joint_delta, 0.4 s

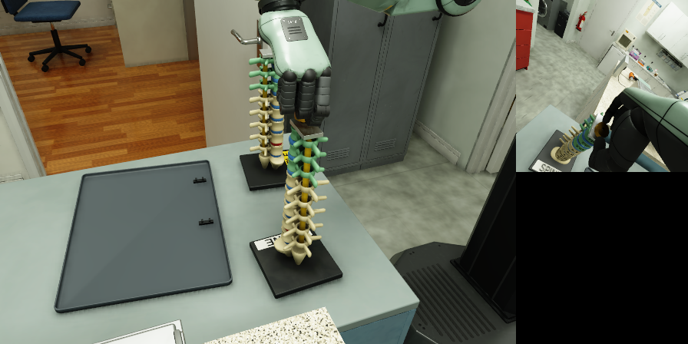R joints 5 45 63 39 -105 -82, 712 70 348, 0 0 -100, 2 100 0, 18, tips 22 30 129, 23 81 130, 8 53 89, -13 49 80. Torso joints 841. Base. Camera 974 610 686, -26 -75 -60, -95 32 0

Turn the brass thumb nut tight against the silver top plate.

R491557382490465352499t500500500i500501500m500500501r500500501 B500500500
